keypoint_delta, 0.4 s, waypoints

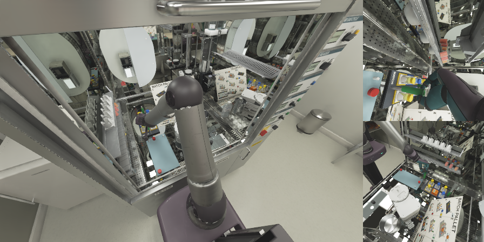R -246 617 580, 12 77 63, -98 0 19, 5, tips 16 32 124, 16 61 125, 6 44 66, -9 41 58, -21 40 53. Base. Camera 784, 0 72 70, 100 0 0

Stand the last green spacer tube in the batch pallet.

R493486531504500497515500498t501510497i502490497m500501497r499501498l500501498 B500500500
